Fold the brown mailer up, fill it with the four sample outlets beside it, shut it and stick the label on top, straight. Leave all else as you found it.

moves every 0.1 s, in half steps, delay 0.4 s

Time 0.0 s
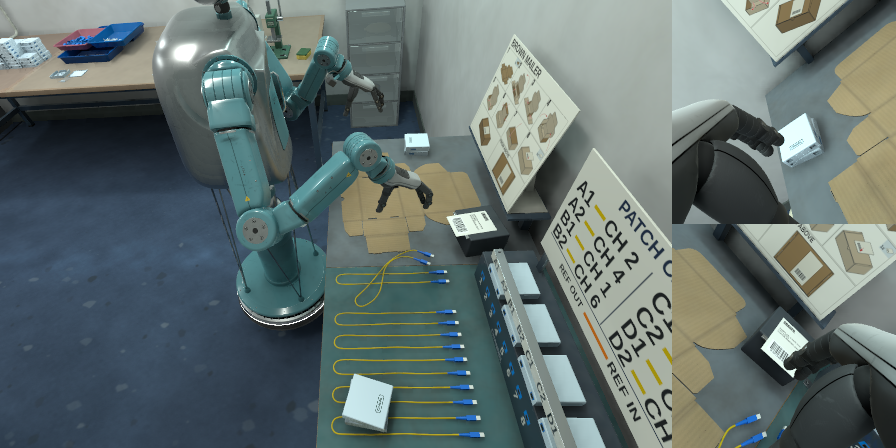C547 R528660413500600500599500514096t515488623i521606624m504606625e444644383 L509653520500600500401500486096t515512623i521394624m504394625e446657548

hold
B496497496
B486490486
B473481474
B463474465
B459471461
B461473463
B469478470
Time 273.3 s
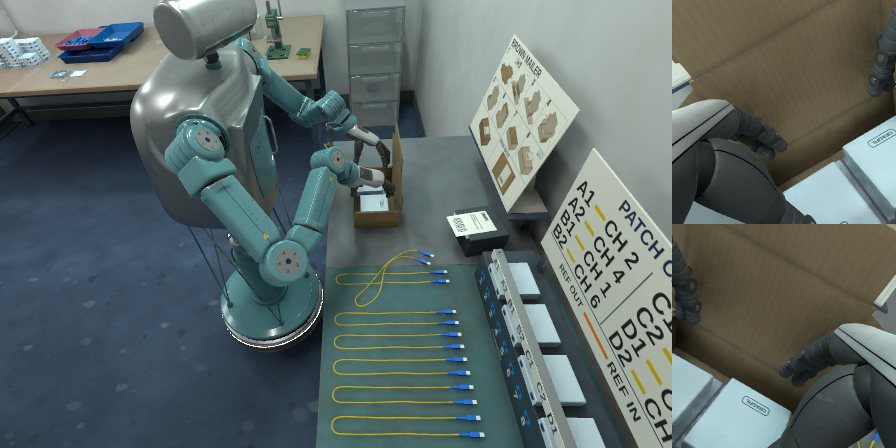C547 R510677445504595531600496499083t515496625i521593627m504595626e456653365 L511678477502596472400503501083t515501625i521404626m504402625e456667550

Ri500490500m500495500 L501506494508502501500t500488500i500511500m500512500
Rt500498500i500499500 L501506496510500502500t500489500i500505500m500505500
Rt500507499i500495499m500496499 L499506496510500502500t500490500i500504500m500505500
Rt500501500m500499500 L499506496510500502500t500500499i500503500m500502500
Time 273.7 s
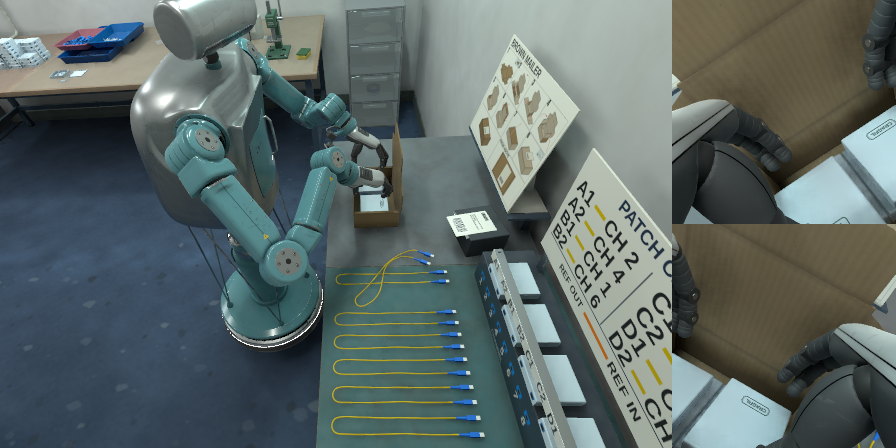C547 R510677445504595531600496499059t515509625i521586626m504580626e456653365 L511680477502598480400502502062t515495624i521419626m504417625e458666547

Rt500504500i500495500 L499506496510500502500t501493499i500508499m500506499
Rt500504500i500497500m500499500 L501510496508500501500t500498500i500501500m500501500
Rt501515498i500491499m500495499 L500514498t500494499i500503499m500502499
Rt500501500i501500500m500501500 L500516500t499499500i500496500m500499500
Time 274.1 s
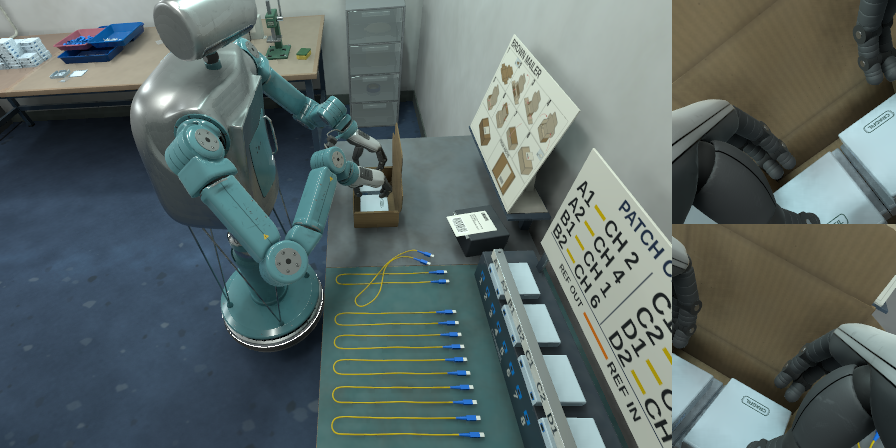C547 R510677445504595531600496499047t515515625i521579625m504575625e456653365 L511681476501599486400501502042t515483625i521426626m504425625e460666544

Rt500498500i500501500m500502500 L498520500t500499500
L498520500
L498520500
Ri500501500 L500518500
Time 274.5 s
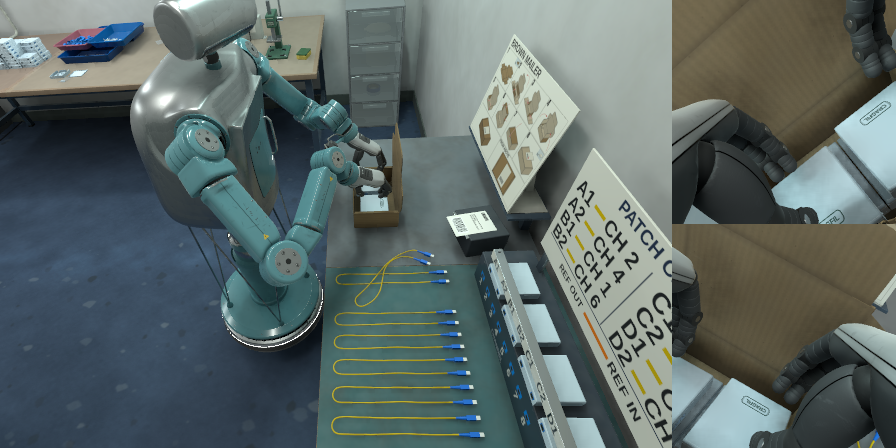C547 R510677445504595531600496499033t516524624i521572625m504572625e456653365 L511683475500600491400500502034t515479624i521431625m504429625e461666542

L500514500
L500512500e501496506
L500510500e501496506
L502506500
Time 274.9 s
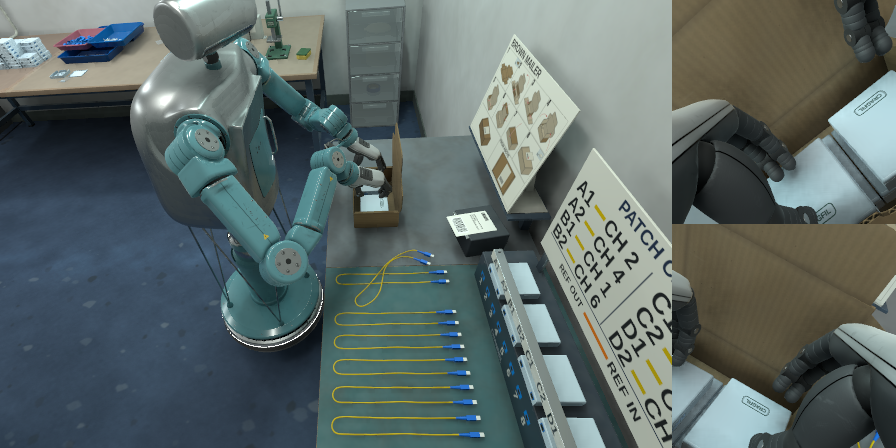C547 R510677445504595531600496499042t515519624i521575625m504576625e456653365 L510688475500600491400500502036t515479624i521427625m504428625e459667543

L500506500
hold
Lm499498501
Lm499498502
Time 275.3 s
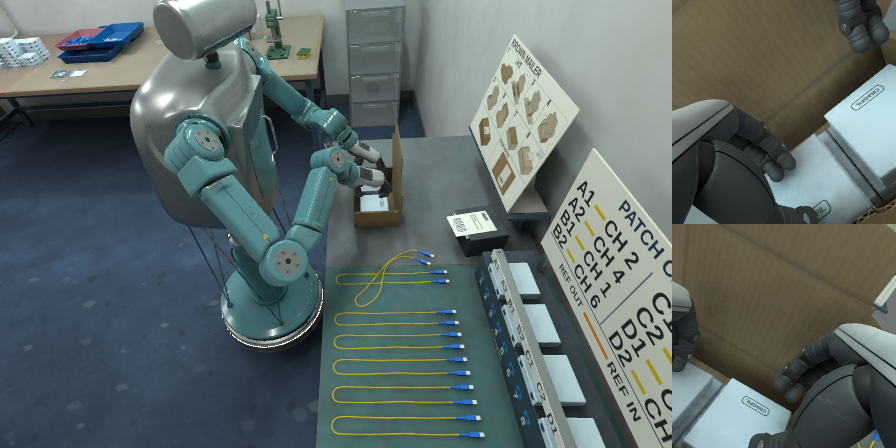C547 R510677445504595531600496499042t515519624i521575625m504576625e456653365 L510689475500600491400500502035t515479624i521427625m504429624e459667544

L500504498m499497502
L505504497
L507506495
L509506494m500495502
L509506494
L507506493m501495502
L507506493m501494502
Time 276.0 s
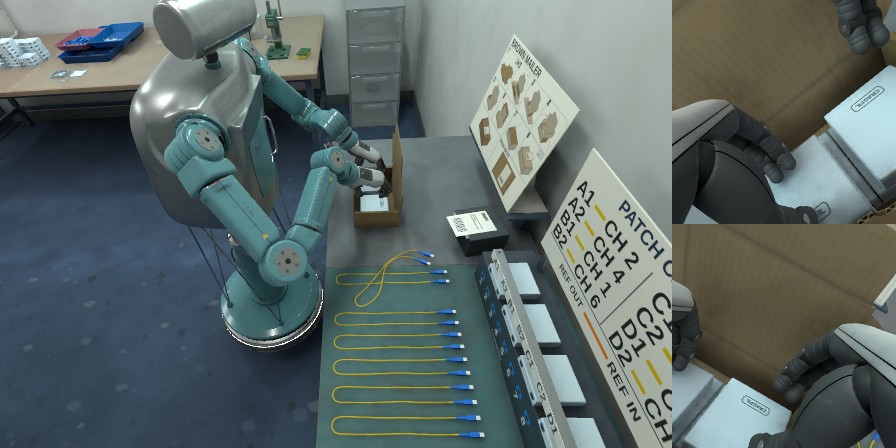C547 R510677445504595531600496499042t515519624i521575625m504576625e456653365 L511689475500600491400501502035t515479624i521427625m504430625e459667544

L507506493
L505506495
Lm500494502
hold
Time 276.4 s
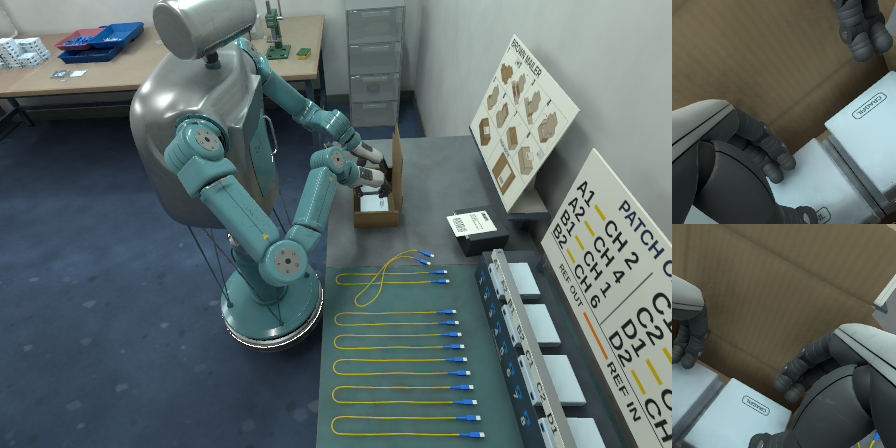C547 R510677445504595531600496499042t515519624i521575625m504576625e456653365 L513689473500600491400501502035t515479624i521427625m504429625e460666542

L500506500
Lm500496502
R490500486500502500500 L502506500t500499500m500498501
R474500465 L506506499t500491499i500505500m500502500
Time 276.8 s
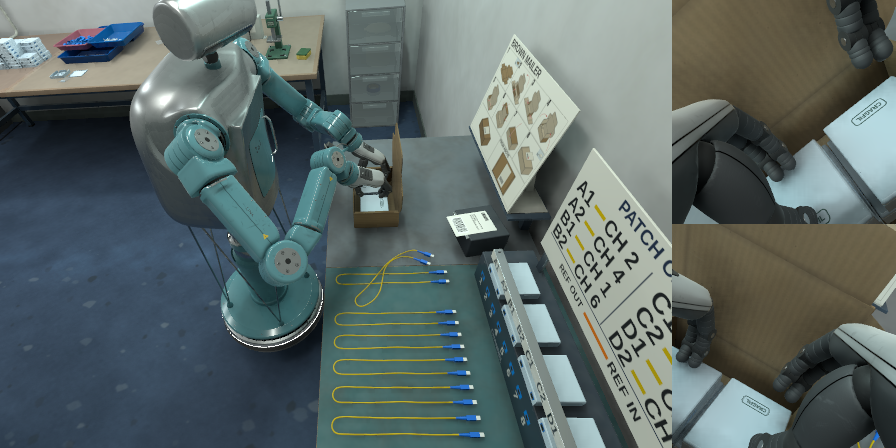C547 R510677445504595531600496499042t515519624i521575625m504576625e456653365 L514689473501600491400501502036t515479624i521427625m504428625e461666541

R476500455511500504500 L509506497t501481496i500512498m500505499
R494500456525496509500e453468435 L509504497t503471491i500518495m500508498
R507500459534492512500 Lt502477492i500515495m500508498
R509498459536490513500 L502502498t499514503i500492502m500496502
R509496459536492513500 L500496500t498522507m499493504
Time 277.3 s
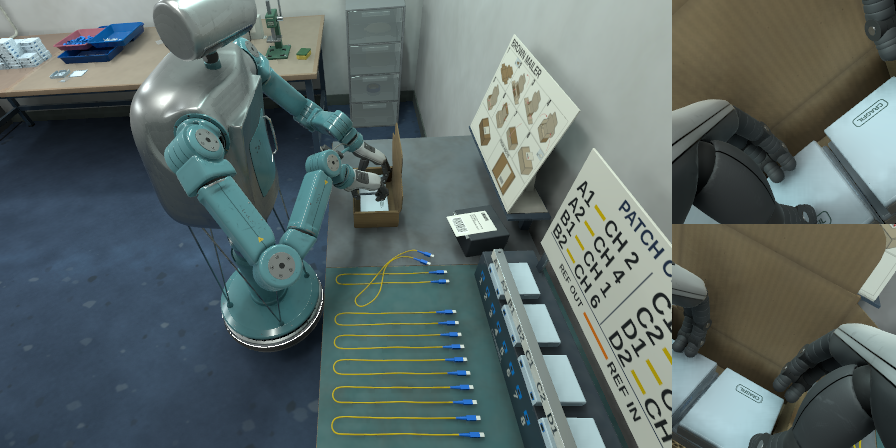C547 R507677440504595532600497498042t515519624i521575625m504576625e453653361 L515690473500600491400500502030t515475624i521430625m504431624e461666541

R509498461536492513500 L500488500m499490504
R509500461536492513500 L497484493492504499500m499493503
R509500461536494513500 L491482484482506497500m500498500
R509498461536494513500 L485484479474508495500m501502499
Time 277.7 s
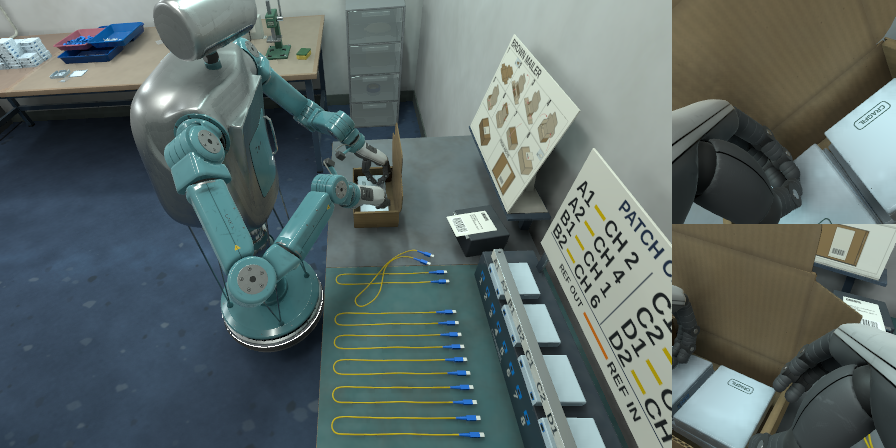C547 R507676431492583556600506505042t515519624i521575625m504576625e441643346 L515690472500600491400500502018t516467622i521435624m504434624e461666540

R511498461536492513500 L486484477470510495500
R519500461538494513500 L489488474470510495500
R527500464538494513500 L488490467474508495500m500501500
R550498472531498510500 L491496460484504497500
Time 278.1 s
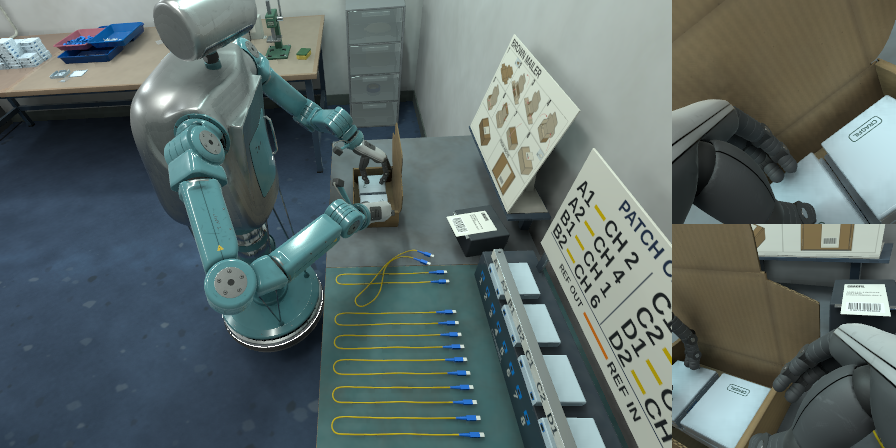C547 R509676425483567573599512511042t515519624i521575625m504576625e436639341 L514686470501598482400502505031t515476625i521431625m504428626e460666541

R578498484519502506500 L492502452
R594500495509506504500 L494506446498502500500
R599500502504510501500 L494506446
R599500506500512500500 L496512455e506502465
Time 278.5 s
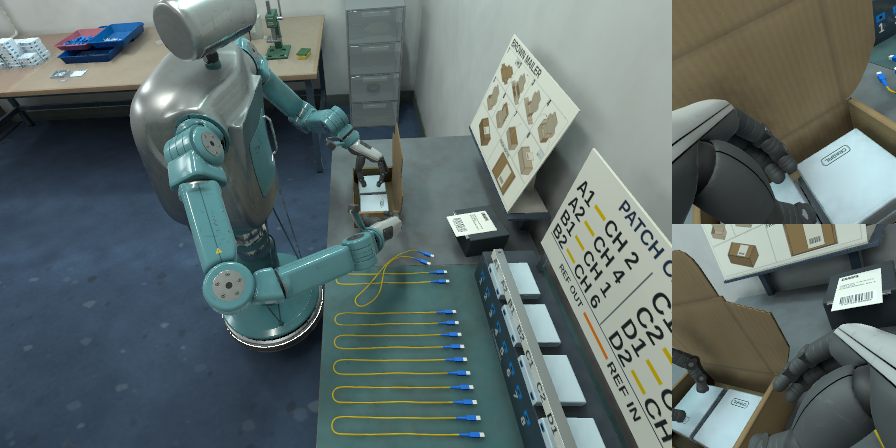C547 R513675417475543587597517519042t515519624i521575625m504576625e435642342 L512684463503593464401507510030t515476625i521431625m504430625e455669544

R598500510498510500500 L498520465e502502476
R570502527498508500500 L500522480e496504487
R530500546 L497520491e492504497
R492502553498494500500 L498518500
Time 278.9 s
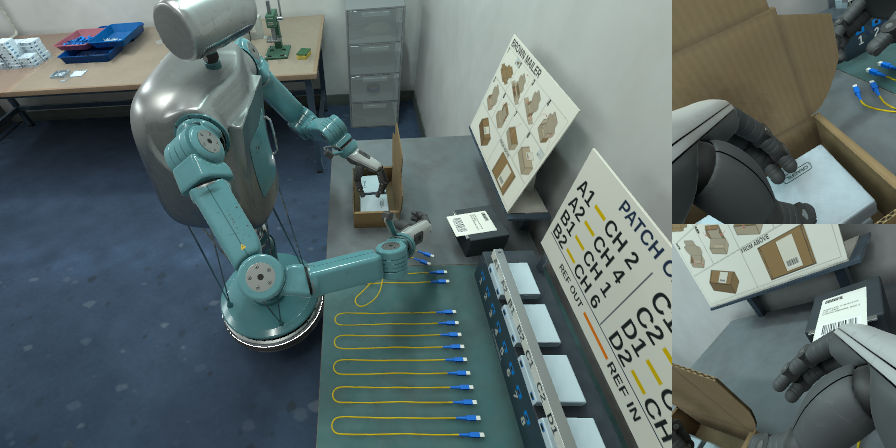C547 R536674416479536591597517515042t515519624i521575625m504576625e451648356 L510685451502593462401507511030t515476625i521431625m504431626e456671534

R475500550498480500500 L500516502
R464502528498480500500 L500518502
R459500501500490500500
R455500490 L498518502502498502500
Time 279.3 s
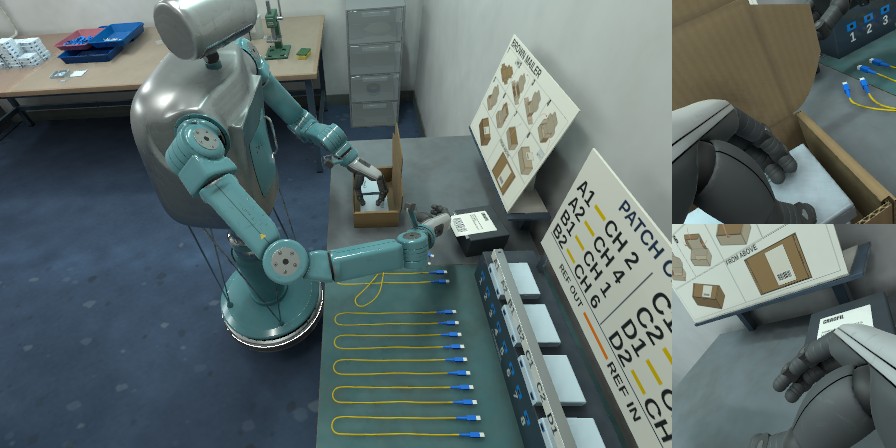C547 R545674423481536591598517513042t515519624i521575625m504576625e459648362 L510689448503593462401508511030t515476625i521431625m504431625e456671532

R458502496
R464502510 Lt498500500m499499501
R466500520t499496500
R470500531t500495501e486498487
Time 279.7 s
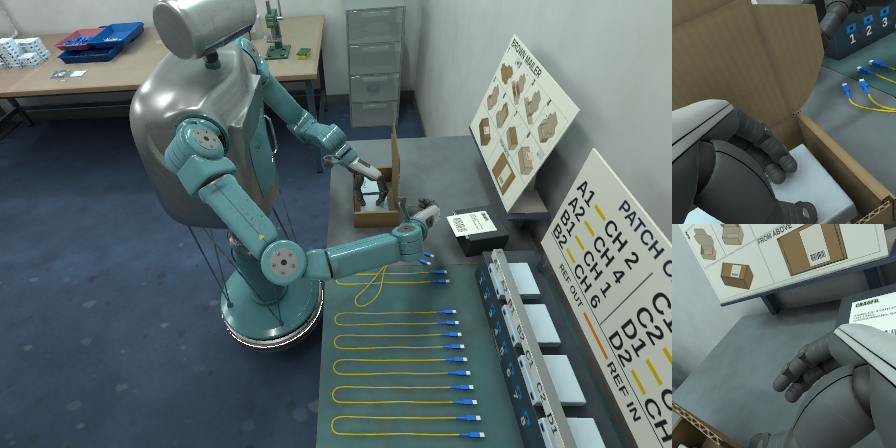C547 R537674427472537589596517523041t515520624i521575625m504576625e458649362 L510689448503592462401508511029t516476625i521431625m505431625e455671532

R478500541t501493501 Lt497500499
R491500547t502493501
R501500551t503493501
R515500552 Lt497501500m499498501
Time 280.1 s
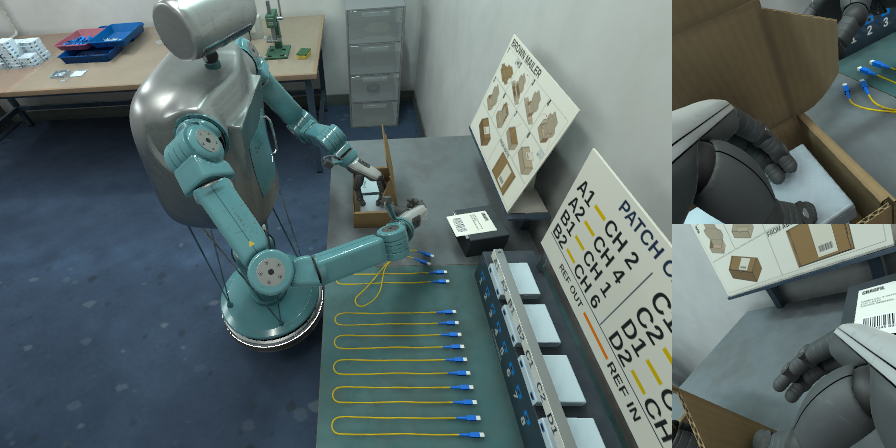C547 R529674429472537589596517523038t514523624i521575625m504576625e451650357 L510689448503592461401508511029t516475624i521431625m504431625e455671532

R526500549 Lt499497500i500502500m500500501
R535500543t502500500 Lt500492499i500505499m500502500
R542502536t502502500 Lt501487497i500509498m500504499
R535502523t501504500 Lt500489498i500507499m500504500
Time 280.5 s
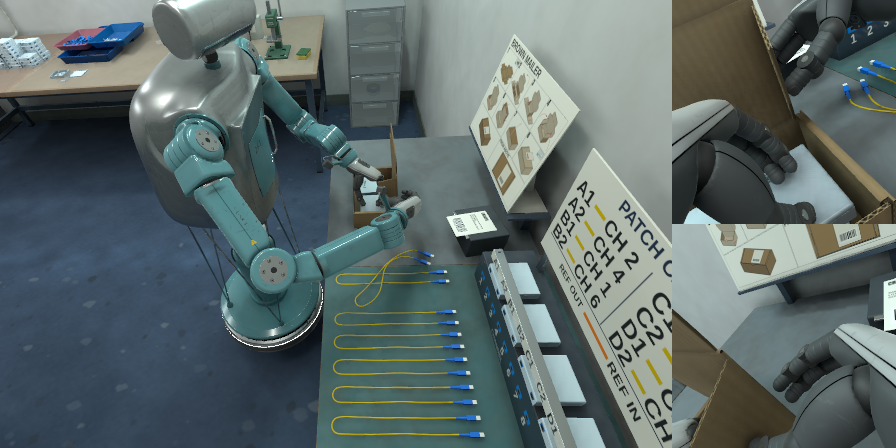C547 R527674439472537589596517523045t514515625i521575625m504576625e452650358 L510689448504592462401508511029t516475624i521431625m504431624e455671532

R519500509t501505500 Lt499507502i500495501m499499502
Rt501506499 Lm499497503
Rt501506499 Li500493501m499495503
Rt500506499 Lt499509501m499495503
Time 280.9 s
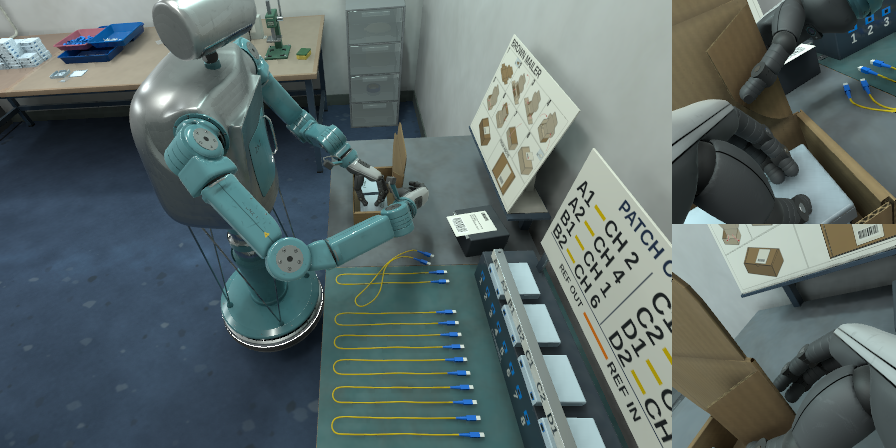C547 R535674447471537589596518524048t516513625i521575625m504576625e459651366 L510689448504592462401509511017t516467622i521437624m505432623e455671532

Rt500505500 Lt498509501m499494503
Lt498509501m499493504
Rt500504500 L502500500500500500500t498509501
Lm500492504
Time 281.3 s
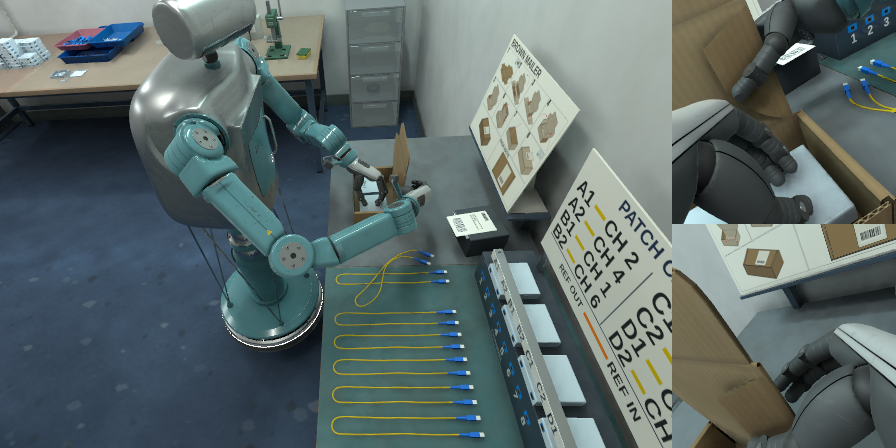C547 R536674447472537589596517523044t516517624i521575625m504576625e461651368 L510689448504592462401508511022t516470624i521431625m504434623e455671532

L502504500m500493503
Lt500498500
Lt500496500
Lm500497501
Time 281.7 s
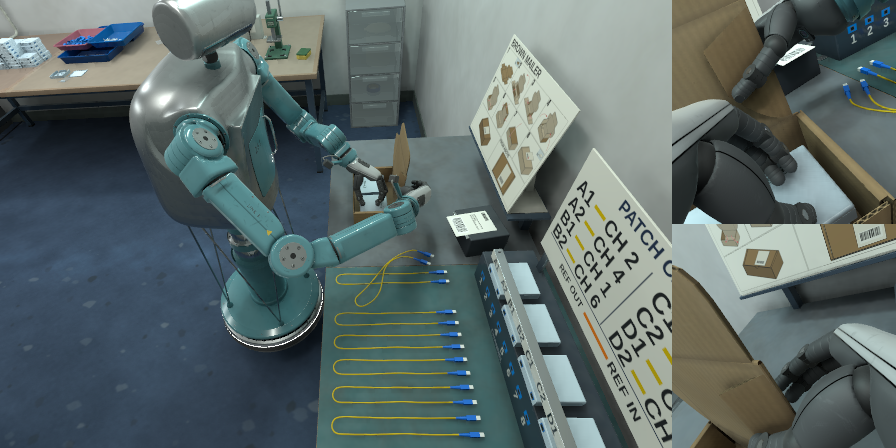C547 R536674447472537589596517523041t516519624i521575625m504576625e461651368 L510689448504592461401509511034t515479625i521431625m504430626e455671532

Rt500502500
Lm500498500
R502502500t499501500 L500512502502500502500m499499500
R502504502 L500522502501500504500
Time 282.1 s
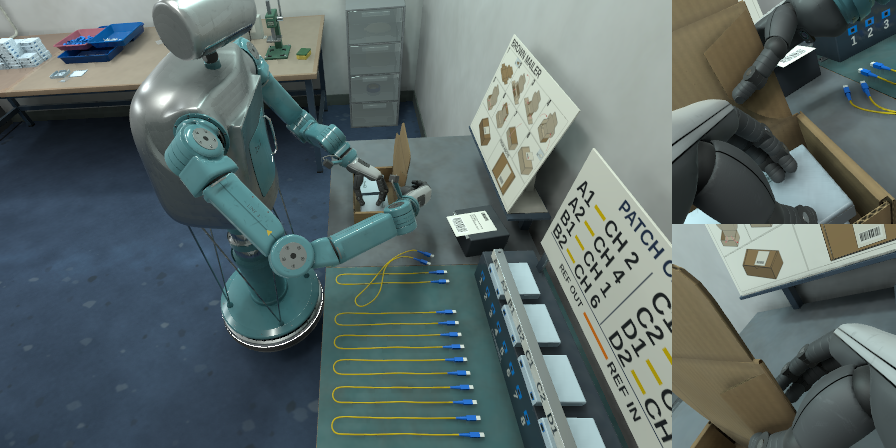C547 R536674447472537589596517523041t516519624i521575625m504576625e461651368 L510689448504592461401509511032t515477625i521431625m504428627e455671532

L500524502m499500500
L499524504503500505500
L499524504503500505500t500499500m499501500
R504502499
Rt500501499 Lm499502500
Lm499503501
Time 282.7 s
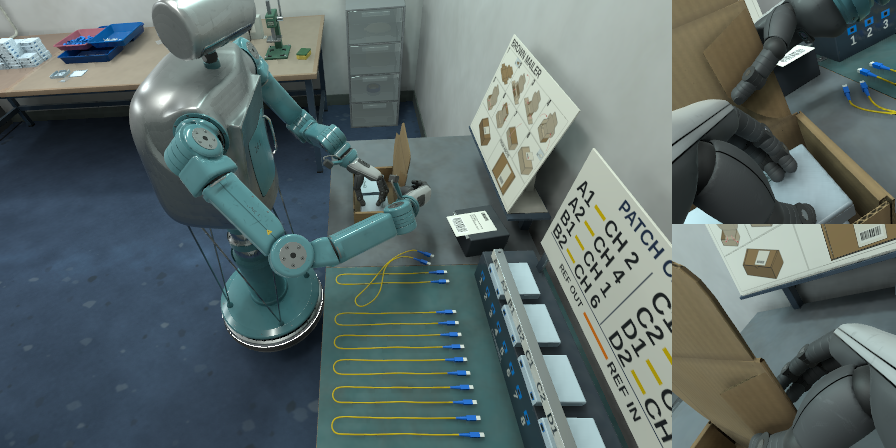C547 R536674448472537589596517523041t515519625i521575625m504576625e461651368 L510689447504592461401509511031t515476625i521431625m504428626e455671532

R486502489t500501499
R464502473
R457500458t500501500 Lm500502501
R465500449
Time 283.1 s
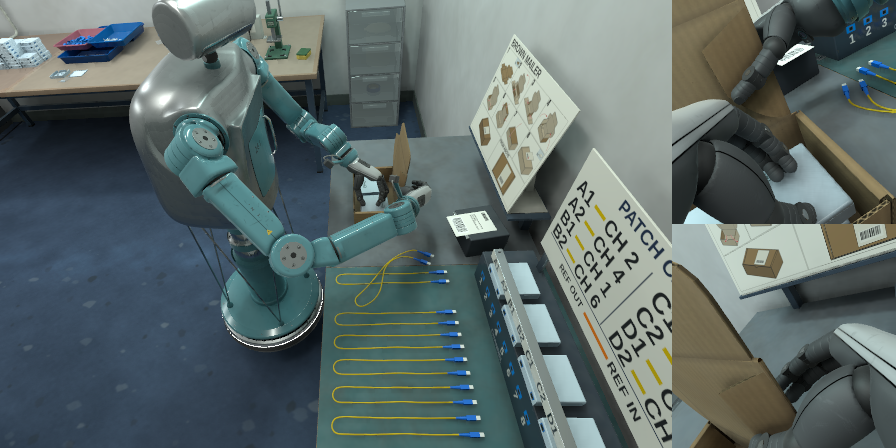C547 R536675448472537589596517523042t515519624i521575625m504576625e461651368 L510689448503592461401508512031t516476624i521431625m504428625e455671532

R478502443
R489502439t500499500 Lt497500500m499501502
R495500438
R497500438
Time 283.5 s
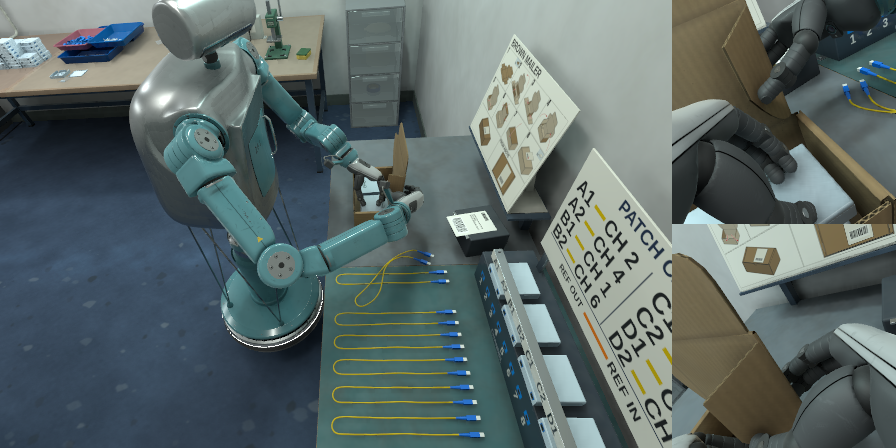C547 R528675440472537589596517523041t515519624i521575625m504576625e453651360 L510689448503592461401508511029t517475624i521431625m504431625e455671532

R498502457
R501500482 Lm499500501
Lt497501499
Lm499499501
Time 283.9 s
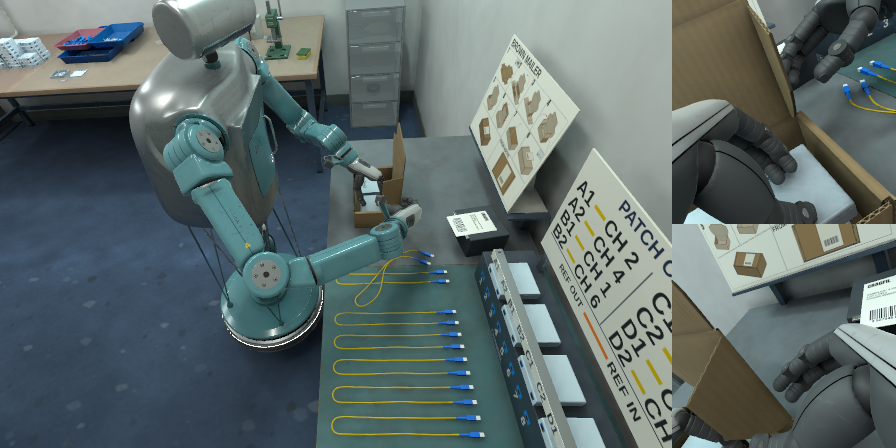C547 R526675428472537589596517523042t515519624i521575625m504576625e449650356 L510689448503592461401508511029t516475625i521431625m504432625e455671532

Lm500499502
R500502500
R487502502t500503500i500497500m500496500 L495514505t497506500i500495500m499493502
R451504503t500504500i500496500m500495500 L492490509t497508500i500494500m499490502
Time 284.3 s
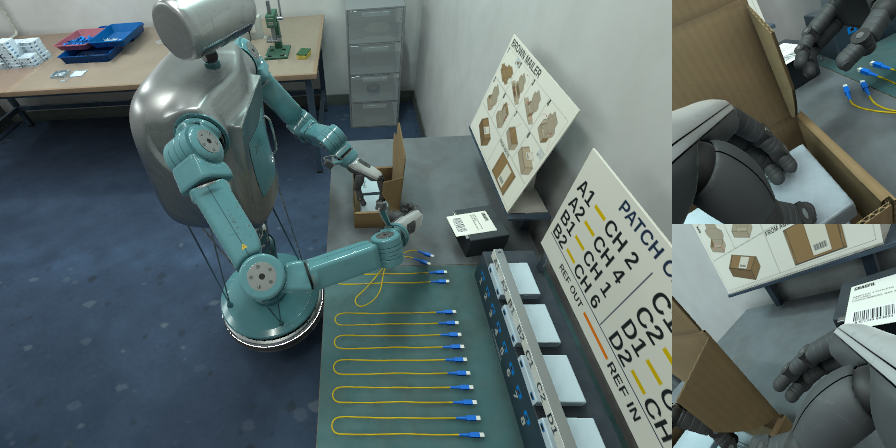C547 R526675424472537589596517523042t515518624i521575625m504576625e447650354 L510689448504592461401509511029t516476624i521431625m504432625e455671532

R418506505498498500500i500496500e439484454 L489466518t498509501m499490502
R405504509494500497500t500503500i500496500m500497500e434472449 L490448531502498502500t501504501
R414504517489500494500t500499500i500500501m499500500e445464455 L491454547502496502500t502500501m500501499
R440504526479502490500t501508499i500495499m500497499e475462469 L494472568504494503500
R468502531472504489500t500501500i500499500m500499500e501466482 L497490585506494503500m501503499
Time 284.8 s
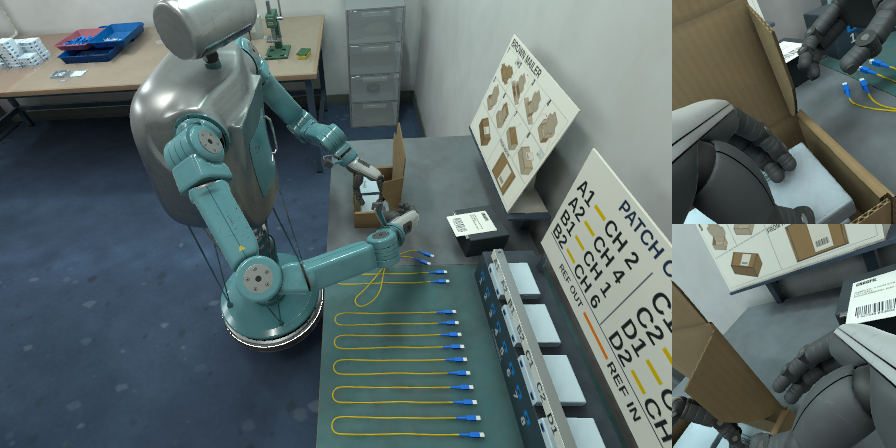C547 R522675425472537589596517523038t515520624i521573625m504573625e444650352 L510689448502593462401507511037t513479624i521427625m504427626e455671532

R484500532468504486500t500505500i500495499m500498500 L498496591508494503500t501499500
R490500531468504484500t499497501i500501501m500501501 L498496589506492503500
R492502531468504484500t500502500i500498500m500499500 L496496589506492503500
R492502533468504484500t500499500i500502500m500501500 L499496583501494504500e479482569
